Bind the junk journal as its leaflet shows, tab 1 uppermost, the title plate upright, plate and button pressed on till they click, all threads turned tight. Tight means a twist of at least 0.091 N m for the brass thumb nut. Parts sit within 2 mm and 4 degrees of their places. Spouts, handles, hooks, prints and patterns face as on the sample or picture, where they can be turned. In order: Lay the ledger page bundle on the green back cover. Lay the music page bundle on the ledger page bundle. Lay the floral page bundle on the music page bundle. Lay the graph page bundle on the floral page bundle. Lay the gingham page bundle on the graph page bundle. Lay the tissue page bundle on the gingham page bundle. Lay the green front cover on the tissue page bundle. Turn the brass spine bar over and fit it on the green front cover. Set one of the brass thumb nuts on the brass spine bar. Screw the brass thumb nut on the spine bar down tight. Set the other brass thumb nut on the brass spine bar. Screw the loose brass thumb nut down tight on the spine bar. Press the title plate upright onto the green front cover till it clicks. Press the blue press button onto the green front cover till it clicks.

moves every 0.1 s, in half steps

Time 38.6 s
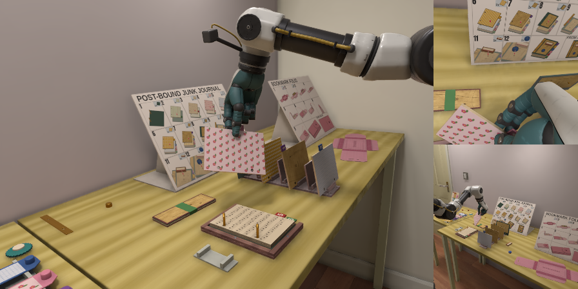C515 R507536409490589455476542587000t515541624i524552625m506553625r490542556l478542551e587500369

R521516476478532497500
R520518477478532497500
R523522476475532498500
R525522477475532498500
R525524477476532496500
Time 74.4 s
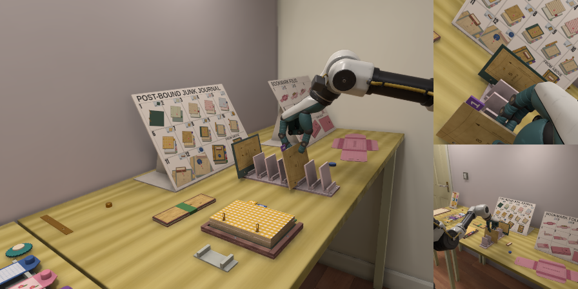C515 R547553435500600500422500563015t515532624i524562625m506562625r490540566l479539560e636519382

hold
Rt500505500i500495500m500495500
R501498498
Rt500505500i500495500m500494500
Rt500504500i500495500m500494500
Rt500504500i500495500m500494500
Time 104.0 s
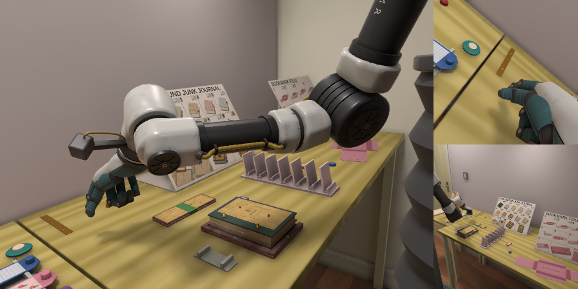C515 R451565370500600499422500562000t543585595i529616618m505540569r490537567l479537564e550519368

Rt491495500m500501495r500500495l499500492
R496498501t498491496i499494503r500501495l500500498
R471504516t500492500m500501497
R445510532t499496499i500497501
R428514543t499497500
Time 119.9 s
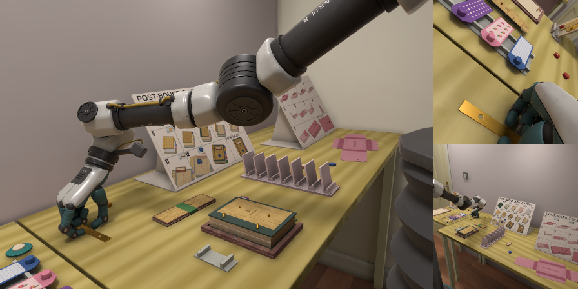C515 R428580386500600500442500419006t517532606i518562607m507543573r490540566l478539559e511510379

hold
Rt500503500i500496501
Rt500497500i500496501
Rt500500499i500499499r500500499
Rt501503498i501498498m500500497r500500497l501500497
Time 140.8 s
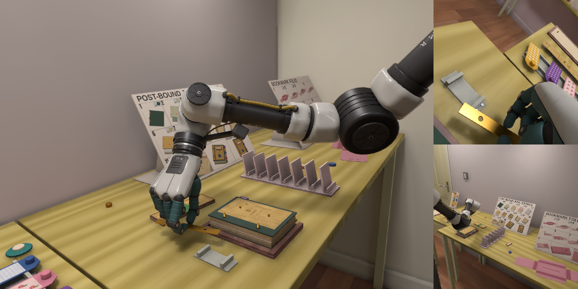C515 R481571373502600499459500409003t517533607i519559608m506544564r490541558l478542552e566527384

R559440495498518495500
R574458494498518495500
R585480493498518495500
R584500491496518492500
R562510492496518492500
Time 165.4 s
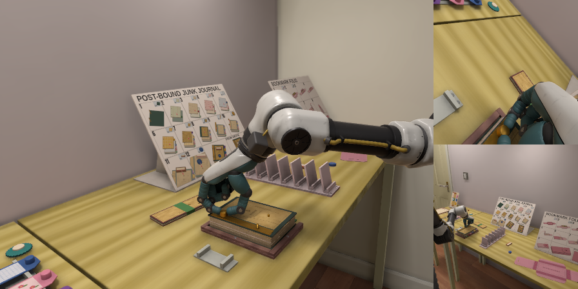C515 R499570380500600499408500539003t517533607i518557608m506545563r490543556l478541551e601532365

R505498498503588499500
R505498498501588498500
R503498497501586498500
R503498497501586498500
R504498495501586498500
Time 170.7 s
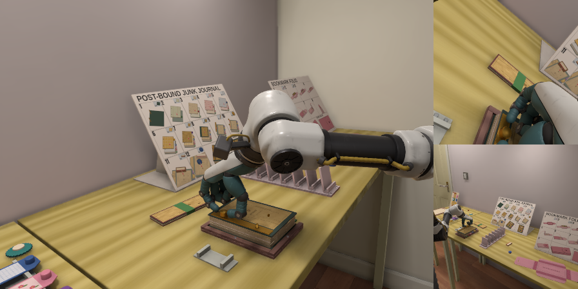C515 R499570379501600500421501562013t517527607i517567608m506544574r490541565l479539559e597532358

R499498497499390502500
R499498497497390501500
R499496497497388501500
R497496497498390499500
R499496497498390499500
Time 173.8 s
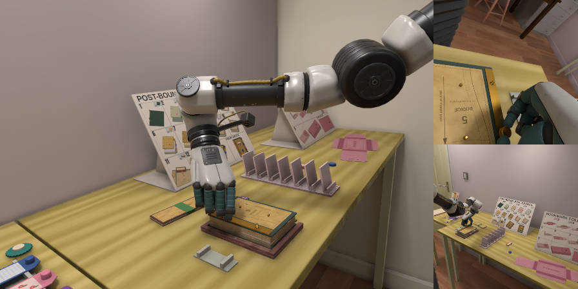C515 R498570379500600500518500402003t517533607i518558609m506544574r490541565l479539559e563507377

R503496499500568500500t502513493i503487491m500500497r500500498l500501498
R502496501500564500500t503521486i505480484r500500497l501500497
R503496499499542502500t503523485i505478483m500500497l501501497
Rt503525484i506476482m500500497r500500497l501501498
R501496496m500500497r500500497l501500498
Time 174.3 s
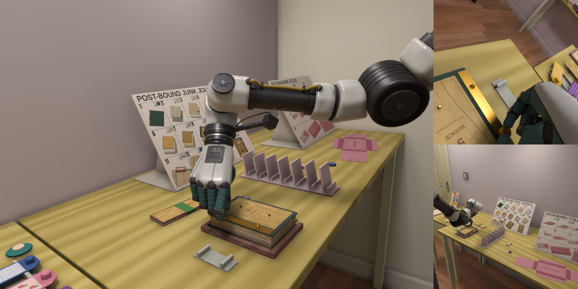C515 R498570379500600500477500403002t518534607i518558609m506544570r490541562l479540556e577515384

R501496496500500500500t503525483i506476481m500500497l500500498
Rm500500497r500500497l500500498
hold
R502496501500524500500m500500497r500501497l500501498
R502496501500566500500
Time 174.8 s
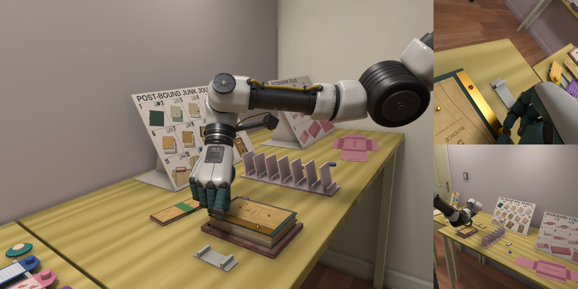C515 R498570379500600500472500404002t518534607i518558609m507544566r490541558l479540553e579516385

R504498501503596499500
R504498499500606500500m500501498r500501499l500501499
R504498499500606500500
R503498499500608500500
R503498499502608501500
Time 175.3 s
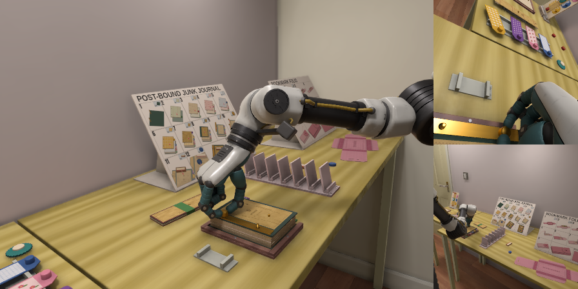C515 R498570379501600499408500461002t518534607i518558609m507545563r490542556l478542551e598526383

R503498499502610501500
R503498497502612501500
R503498497503614499500
R503498497503614499500
R503498499503614499500
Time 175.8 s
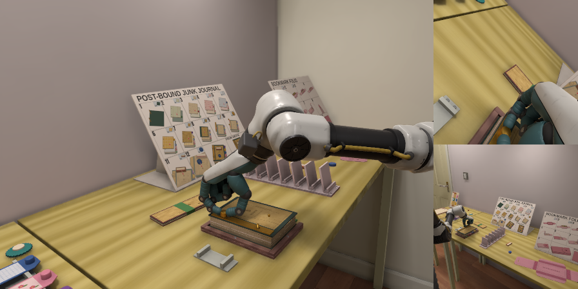C515 R499570380500600499416500554002t518534607i518558609m507545563r490542556l478542551e599532361

R503498499501614498500
R501498496501614498500
R501498496501612498500
R501498496501614496500
R501498496501614496500
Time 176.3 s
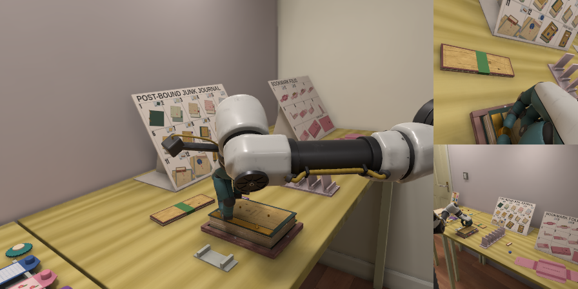C515 R499570379499600499488501599002t518534607i518558609m507545563r490542556l478542551e580525348

R501498496501614498500
R501496496501608498500
R501496496501594498500
R501496498499582497500
R501496498498566499500
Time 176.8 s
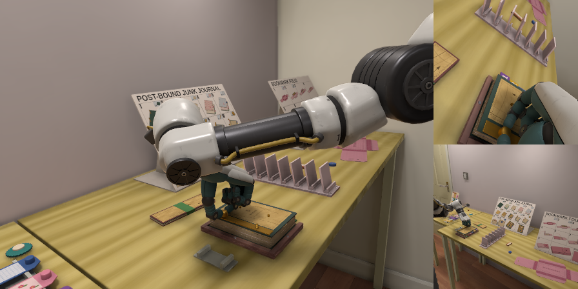C515 R499570379500600500571500571002t518534607i518558609m507545563r490542556l478542551e557506349

R501496498500538500500
hold
hold
R502496501498500499500t502524483i506475479r499501499
hold
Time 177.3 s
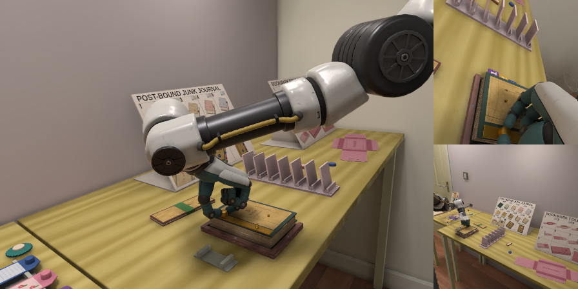C515 R499570379500600500585500552002t518534607i518558609m507545563r490542556l478542551e553500350

hold
R502496501500498500500t502521487i505478483
Rt501510495i502490494
R503496499500496500500t500499500i500501500
R503496499500494500500t500497500i499503500
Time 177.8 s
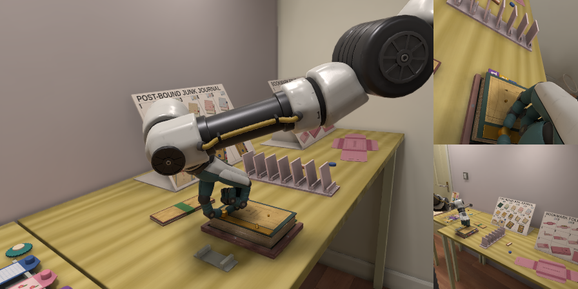C515 R499570379500600500585500553003t518534607i519558609m507545563r490543556l478542551e553500350

R502494501500488500500t500495501i499505500
R503492499500480500500t500491499i499510499m500499504r500499504l501498502
R503492497500464500500t500494499i499507499m500498507l500499502
R505496498500448500500t500499499i500503499m500498507r500498507l501498505
R503498499500422500500m500500506
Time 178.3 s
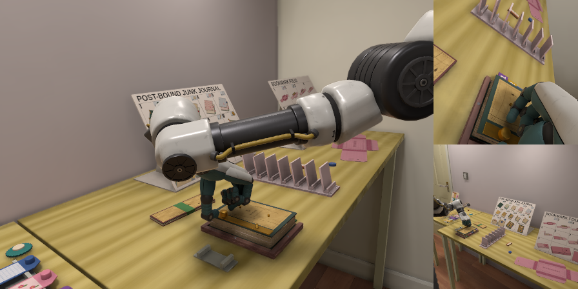C515 R499570379500600500569500572015t517525606i517567608m507543569r490541560l478540554e560509349

R503498499500402500500m500501504r500501503
R503496499500394500500m500501503r500500502l500500502
R502496501502390501500r500500502
R500496500502390501500l500500502
R502498501500390500500
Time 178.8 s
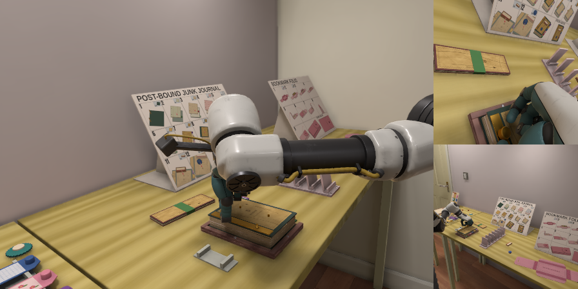C515 R499570379501600500486500599013t517527606i518567608m507544574r490541565l478539558e583526349

R500496500499390502500r500499501
R500496500499390502500
R501496498499390502500
R498498499500390500500
R499498497500390500500
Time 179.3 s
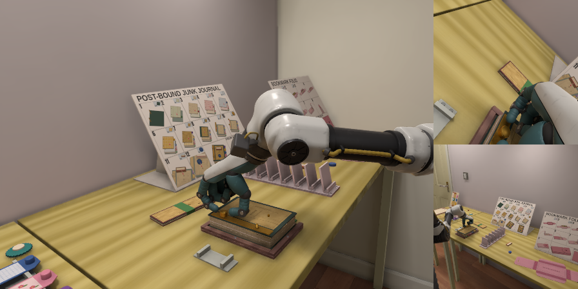C515 R499570380501600500411501545013t517527606i518567608m507544574r490540566l478539559e600532362

R499496497497390501500
R499496497497390501500
R499496497498390499500
R499498497498392499500
R499496497498392499500
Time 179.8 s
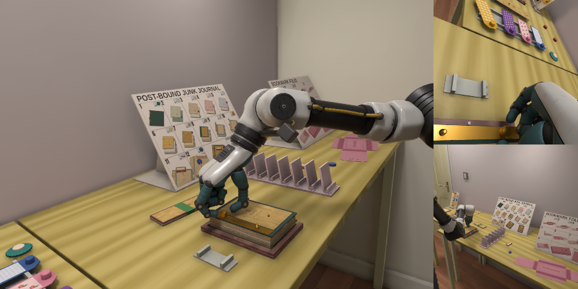C515 R499570379500600501408501462013t517527606i518567608m507544574r490540566l478539559e598526384

R499496497496392499500
R499496496496392499500
R501496496498392499500
R501496496498394499500
R501494496498408499500
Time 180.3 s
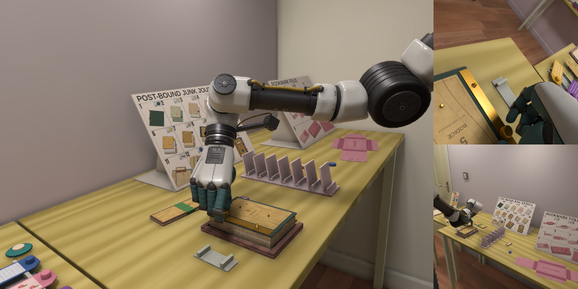C515 R498571379499600501485501401013t517527606i518567608m507544574r490540566l478539559e575514383

R502494494499424497500
R503494497501434498500
R506494496500446500500
R505494498500468500500
hold
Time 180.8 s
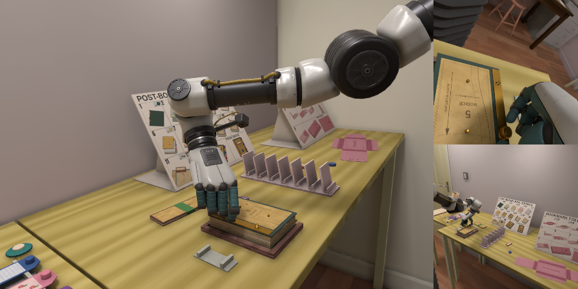C515 R498571379500600499536499407013t517527606i518567608m507544574r490540566l478539559e557501374

hold
R503494497
hold
hold
Rt500503500i500496500
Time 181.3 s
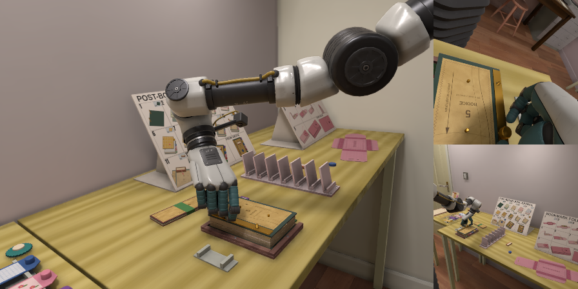C515 R498570379500600500536500407013t517527606i518567608m507544574r490540566l478539559e556500374

Rt500505500i500495500
R503496499500504500500i500495500
R503496499500506500500i501495500
R503496499502516501500t500502500i501495500
R503496499502528501500i501495500
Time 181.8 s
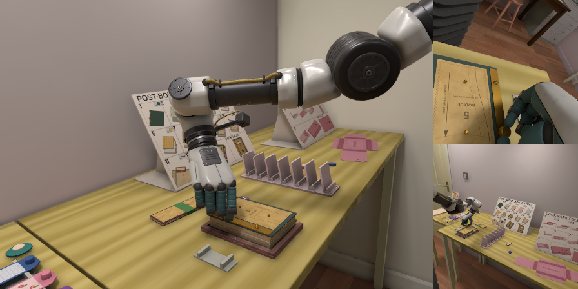C515 R498571379500600500529500404004t517532607i519559608m507544574r490540566l478539559e558502374

R504496499500548500500i500500499
R504496501500568500500t500501498i500498498r500500499
R502498501500582500500t501504497i501495497m500500497r500500497l501500498
R503496499499594502500t501506497i501492496
R503496499499604502500m500500497r500500497l501501497
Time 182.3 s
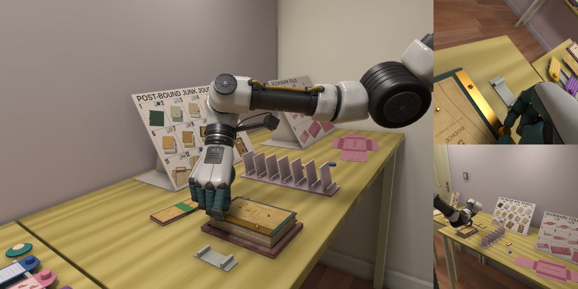C515 R498571379501600501463501407003t518533606i518559608m507544571r490540563l479539557e578516384

R503496499499606502500t501506497i502492496m500500497r500500497
R503496499499606502500i502492496m500500497l500500498
R503496497499606502500m500500497r500500497l500500498
R503496499500604500500i501491496m500500497l500500498
R503498499500606500500m500500497r500501497l500501498
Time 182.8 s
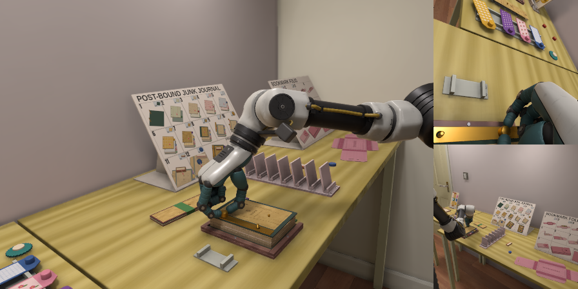C515 R498570379501600499407500463002t518534606i519559608m507544567r490540560l479540554e599527383

R501498498502610501500
R501498498502612501500m500500497r500501498l500501498
R501498498503614499500
R501498498503614499500
R501498496503614499500t500506497m500501499r500501499l500501499
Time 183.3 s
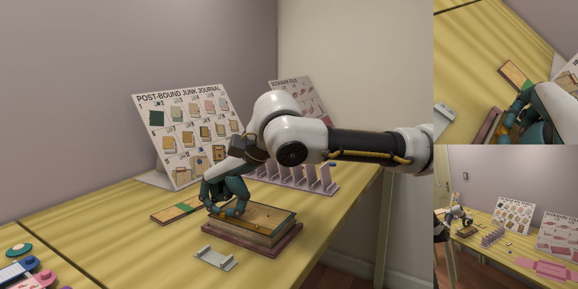C515 R499570379500600499417501556002t518534606i519558608m507544563r490541557l478541551e598532360

R501498496503614499500
R501498496503616499500
R501498496503616499500r500502499
R501498496501616498500
R499498497501616498500
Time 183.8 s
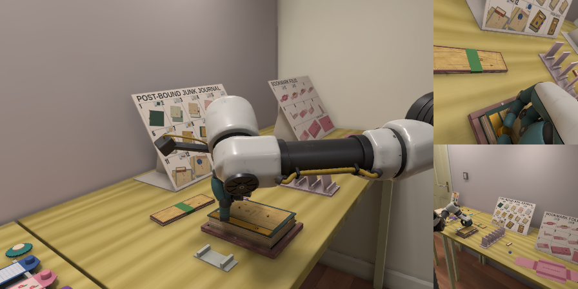C515 R499570379499600499502501600003t518534606i519558608m507545562r490543556l478542551e579524348

R499496497501616496500
R499496497501602496500
R501496498501586498500
R500496500498574499500
R500496500498562499500
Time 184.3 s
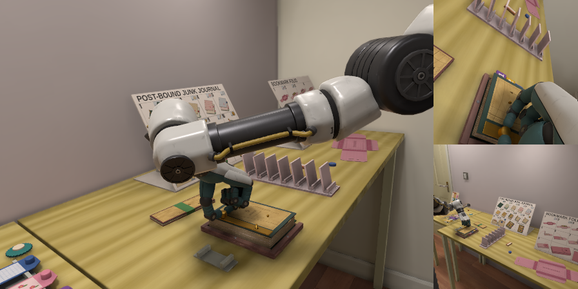C515 R499571378500600500579500561003t517534606i519558608m507545562r490543556l478542551e557505349

R500496500500536500500
R502496501500514500500
hold
hold
R502496501500498500500t501504498i500494497
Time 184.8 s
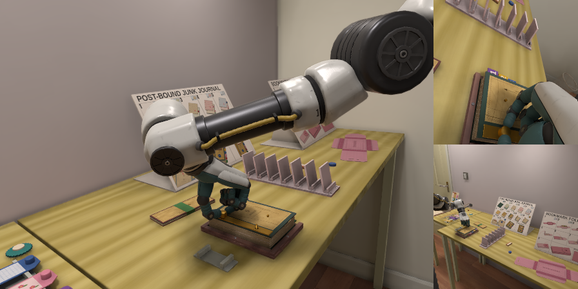C515 R499571378500600500586500552003t517534606i519558608m507545562r490543556l478542551e552499350

R502496501500496500500t500501499i500498499
Rt500498500i500501500
R502496501499494497500t500496501i501504500
R502494501498488499500t500494501i500508500m500500501r500499501l500500501
R503492499500480500500t500492502i499507500m500499506r500498504l500498503
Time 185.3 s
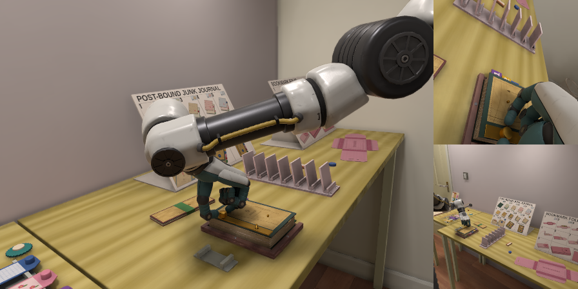C515 R498570379500600500582500557011t517528607i519565608m507545563r490543556l478542551e553500349

R505492498500464500500t500497500m500500507r500499503l501498505
R503494497500446500500t500500499i499501499m500500506r500498506l500499503
R503496499500422500500m500500506r500499504l501498503
R503498499502404501500r500500504l501498503
R504498501502394501500r500500502l501499504
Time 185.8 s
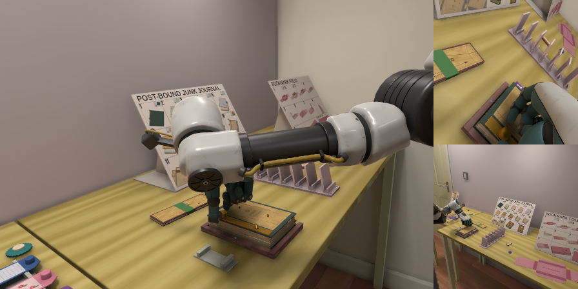C515 R499570379500600500534500594013t517527606i518567607m507544573r490541563l479538557e568516347

R502496501500390500500m500500501r500500502
R500496500500390500500r500500502
R500496500499390502500r500500502
R500496500499390502500
R500496500499390502500
